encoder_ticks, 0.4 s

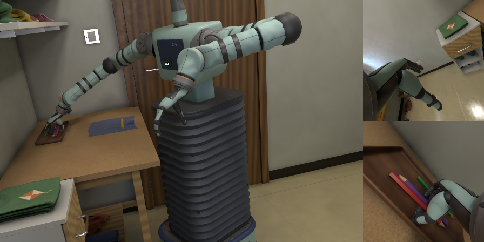R joints 24 71 -40 64 72 -33 37, 478 -602 2, 0 -1 -100, 92 -39 0, 18, tips 14 18 91, 14 61 91, 5 37 62. L joints -7 100 5 127 82 -59 64, 407 385 225, 0 0 -100, -100 0 0, 81, tips 13 10 103, 18 -89 104, 3 -89 105. Torso joints 273. Base. Camera 904 1110 534, -56 -76 -32, -78 62 -11
2316,2856,1597,2779,2863,1673,2473,18,14,18,91,14,61,91,5,37,62,1968,3183,2105,3489,2986,1381,2771,81,13,10,103,18,-89,104,3,-89,105,273,0,0,2048

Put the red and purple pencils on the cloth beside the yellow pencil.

2315,2856,1596,2778,2863,1674,2472,10,14,23,90,15,55,91,5,37,62,1970,3184,2103,3489,2986,1381,2772,81,13,10,103,18,-89,104,3,-89,105,273,0,0,2048
